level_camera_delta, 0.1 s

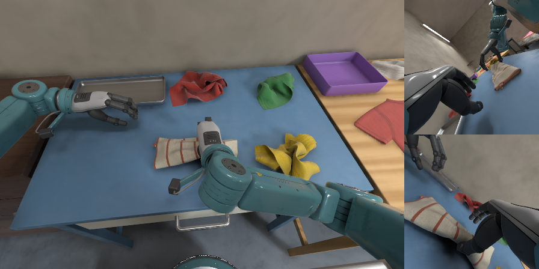R 7 433 278, -3 93 36, -7 -36 93, 63, tips 15 8 124, 21 85 126, 4 85 125. L -214 418 357, 62 78 7, -78 62 -8, 34, tips 15 -22 124, 21 -71 125, 4 -71 125. Base. Head -6 54. Camera 1262, 0 81 58, 100 0 0

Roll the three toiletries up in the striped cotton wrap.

R503484501491498499499t500501500i500500500m500501500 L502494497498499513500t500500500i500500500m500500500 B500500500
